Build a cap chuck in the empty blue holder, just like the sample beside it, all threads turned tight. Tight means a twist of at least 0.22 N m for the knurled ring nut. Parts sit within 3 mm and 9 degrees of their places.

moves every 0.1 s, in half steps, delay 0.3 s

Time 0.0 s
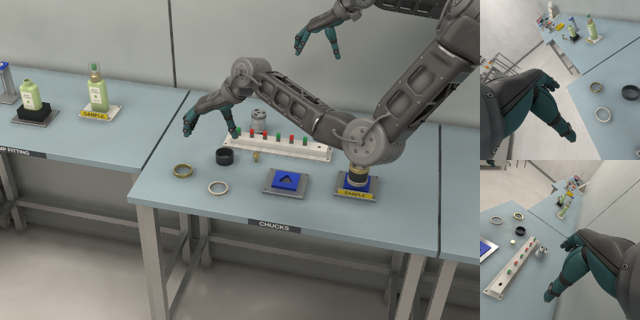C538 R561721657500600500404500526096t515488623i521606624m504606625r487607622e675683652 L484732574500600500596500473096t515512623i521394624m504394625r487393622e568686498

hold
R500494500 L500494500
R500480500e500482500 L500480500e500482500
R500466500e500464500 L500464500e500464500
R498458501e500456500 L498458501e500456500
R500464500e500460500 L500464500e500460500
R500476500e502472499 L500476500e500472500
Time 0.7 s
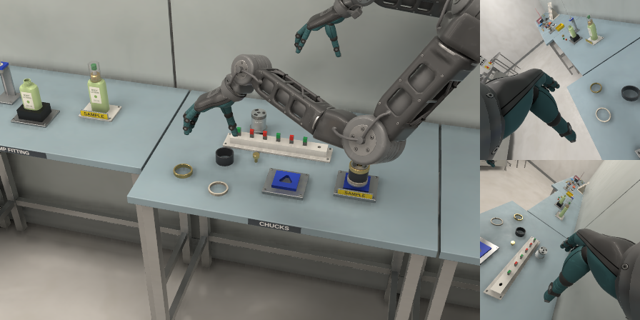C538 R561718657500600500404500526096t515488623i521606624m504606625r487607622e675682652 L485729574500600500596500473096t515512623i521394624m504394625r487393622e568685498

hold
hold
hold
hold
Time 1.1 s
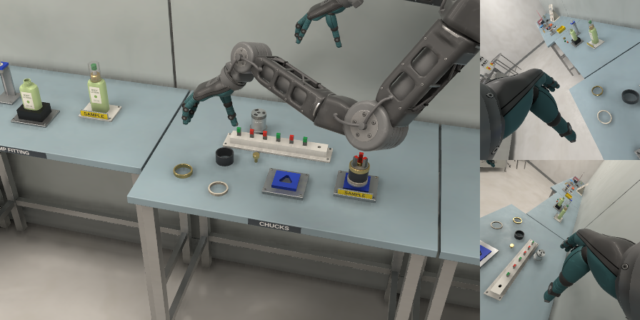C538 R560711657500600500404500526096t515488623i521606624m504606625r487607622e675673652 L484723574500600500596500473096t515512623i521394624m504394625r487393622e568676498

hold
B500500502
B500500508
B501500517
R500500500 B502500527
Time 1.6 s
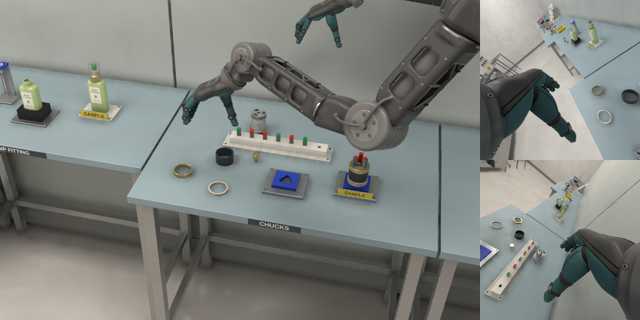C538 R561712657500600500404500526096t515488623i521606624m504606625r487607622e675673652 L484723574500600500596500473096t515512623i521394624m504394625r487393622e568676498

B502500537
B502500546
B503500554
B504499561
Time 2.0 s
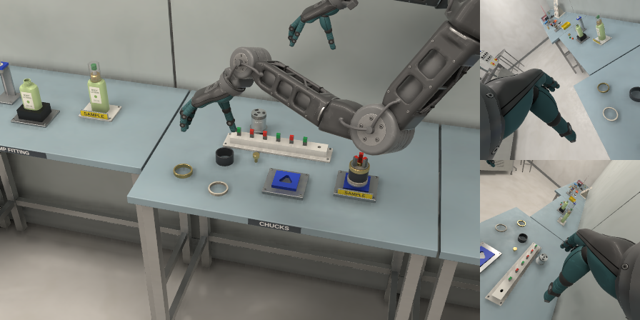C538 R554712652500600500402500520096t515488623i521606624m504606625r487607622e670673653 L483723565500600500598500479096t515512623i521394624m504394625r487393622e570676495

B504499567
B504500572
B504499577
B505498580
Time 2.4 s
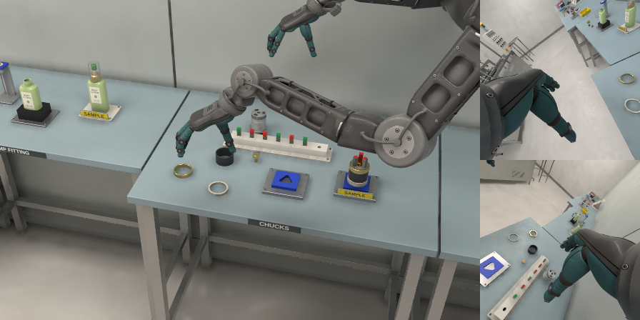C538 R538712638500600500400500504096t515488623i521606624m504606625r487607622e653673658 L483723540500600500600500496096t515512623i521394624m504394625r487393622e580676486

B505498581
B505498581
B504498580
B504498578
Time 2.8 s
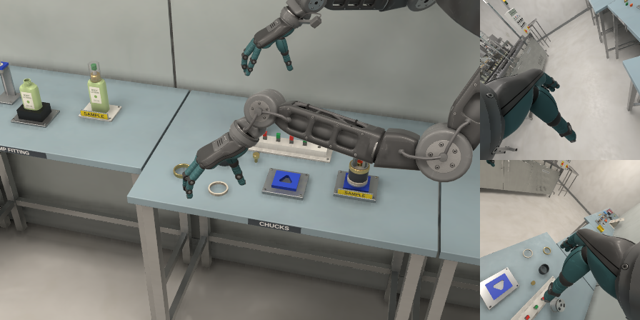C538 R520712614500600500402500481096t515488623i521606624m504606625r487607622e628673660 L489723506500600500598500519096t515512623i521394624m504394625r487393622e595676476

B504497575
B503497571
B503498566
B502498559
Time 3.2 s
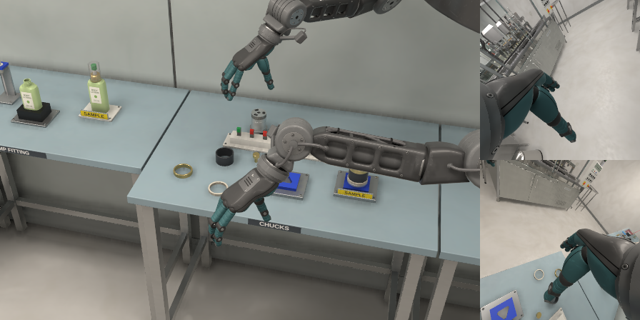C538 R508712586500600500409500458096t515488623i521606624m504606625r487607622e601673657 L503723474500600500591500542096t515512623i521394624m504394625r487393622e614676470

B502498551
B502498543
B501498535
B500499525
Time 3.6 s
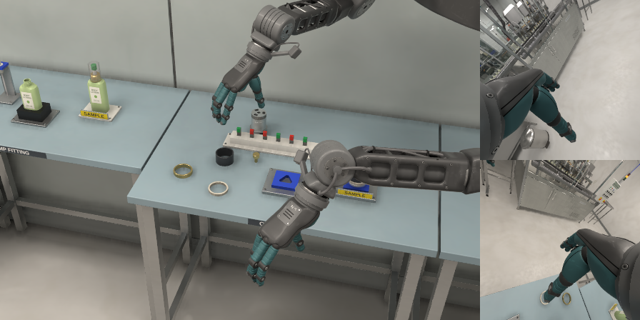C538 R503712563500600500419500441096t515488623i521606624m504606625r487607622e581673650 L520723452500600500581500558096t515512623i521394624m504394625r487393622e630676470

B500500515
hold
hold
hold
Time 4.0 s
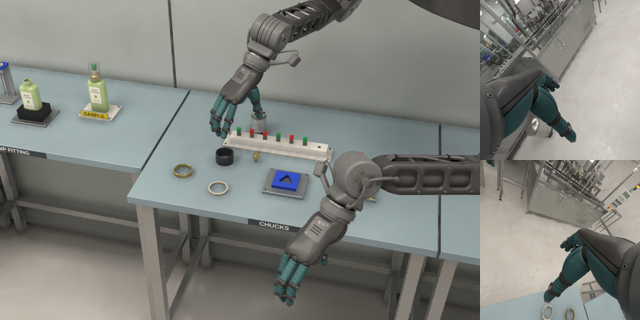C538 R503712552500600500425500434096t515488623i521606624m504606625r487607622e570673644 L530723443500600500575500566096t515512623i521394624m504394625r487393622e639676471

hold
R501500504t500501500i500499500m500499500r500499500
R502498521500504500500t500512501i500488501m500488500r500488500
R504498543500512500500t500511501i500487501
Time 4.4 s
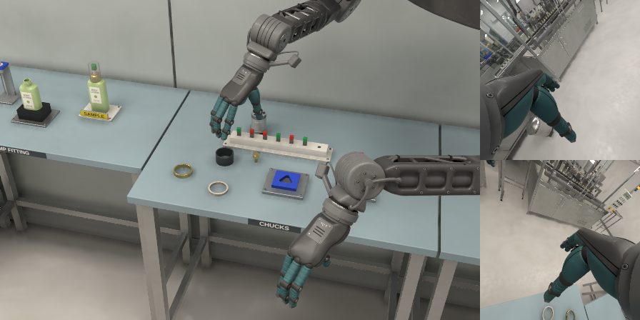C538 R503712551500600500425500434096t515488623i521606624m504606625r487607622e570673644 L531723442500600500575500566096t515512623i521394624m504394625r487393622e640676471

R510514574500522500500t500514501i500487501m500488500r500489500
R515532597500530500500t500504500i500499500m500494500r500494500
R519544613500536500500t500511501i500495501m500497500r500493500
R516550616500542500500t500505500i500497500m500496500r500496500
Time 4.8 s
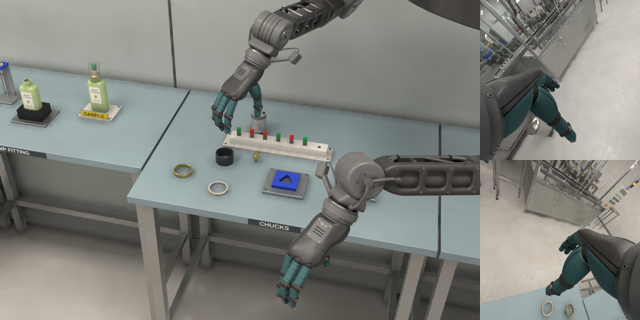C538 R504711558500600500421499438081t515498624i521594625m504596625r488596622e573672647 L531723442500600500575500566096t515512623i521394624m504394625r487393622e640676471

R516556616502546499500i500497500m500495500r500496500
R515556614502550499500i500499499e594482482
R515558614501552502500t500504500i500499500m500499500e572478491
R515560614501552502500t501518499i500491500m500495500e543472507
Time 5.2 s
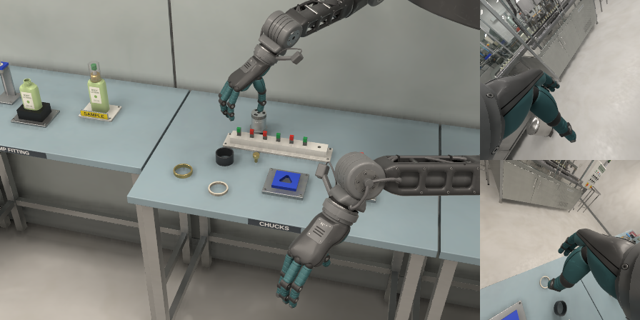C538 R507721582500600499407500463067t515508625i521588626m504590625r488589622e594666653 L531723442500600500575500566096t515512623i521394624m504394625r487393622e640676471

R516560612502554499500t500504500i500497500m500498500e524476512
R513560611502554499500t500495500i500500499m500499500e516484507
R515562610500554500500i500504500m500502500e509490505
R515562610501554502500e512502491
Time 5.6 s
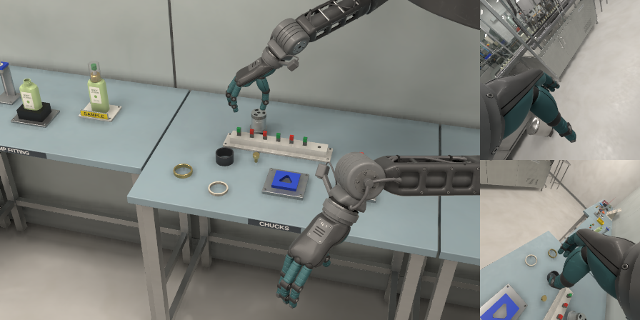C538 R510734606500600500400500501053t516517625i521584626m504585625r488587622e609661652 L531723442500600500575500566096t515512623i521394624m504394625r487393622e640676471

R513562611501552502500i500501500
R514566606500548500500
R514568606502544499500
R514568602502542499500e483524483
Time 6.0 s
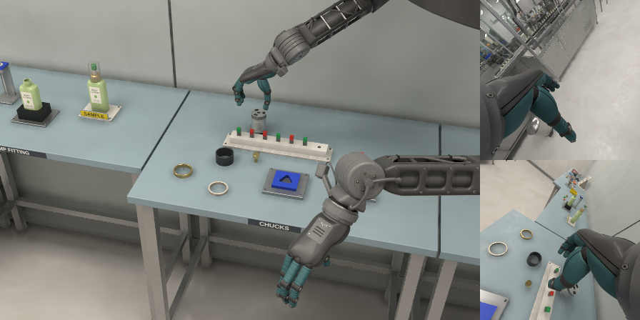C538 R513748630500600500408500540063t515508625i521587626m504586625r488587622e612658652 L531723442500600500575500566096t515512623i521394624m504394625r487393622e640676471

R513564589500536500500e465508514
R508556576501528502500e459504522
R505546552500518500500e469508508
R504536526500510500500e475510503
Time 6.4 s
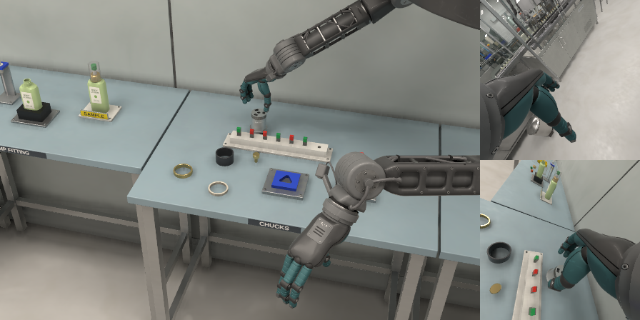C538 R516762652500600499426501567064t515508625i521586625m504586625r488587622e612664646 L531723442500600500575500566096t515512623i521394624m504394625r487393622e640676471

R501520513e486504501
R500506504e494502502
hold
hold
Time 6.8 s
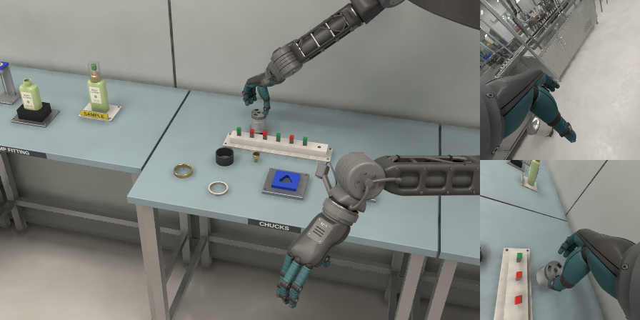C538 R517772662500600499435500576064t515508625i521586625m504586625r488587622e605665649 L531723442500600500575500566096t515512623i521394624m504394625r487393622e640676471

R503512497
R507524495
R506532493
R504532499
